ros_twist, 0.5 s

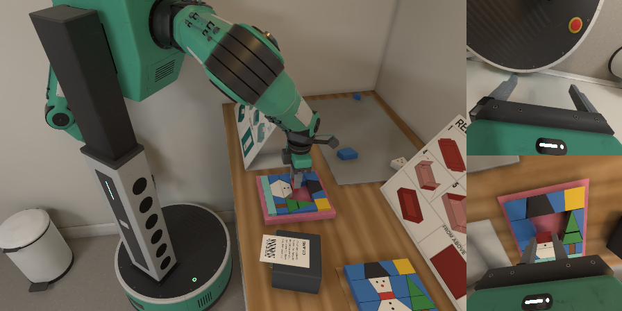R 90 -567 929, -1 0 -100, -78 -63 1, 32. L 84 241 467, -1 0 -100, -64 76 0, 110. Base. Camera -564 -813 1593, 63 45 -63, 55 -83 -5

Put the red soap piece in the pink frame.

right_twist: {linear: {x: 0.001, y: 0.004, z: -0.040}, angular: {x: 0.00, y: 0.00, z: 0.00}}
right_gripper: {position: 0.026}
left_twist: {linear: {x: 0.000, y: 0.000, z: 0.000}, angular: {x: 0.00, y: 0.00, z: 0.00}}
left_gripper: {position: 0.110}
cmd_vel: {linear: {x: 0.000, y: 0.000}, angular: {z: 0.000}}
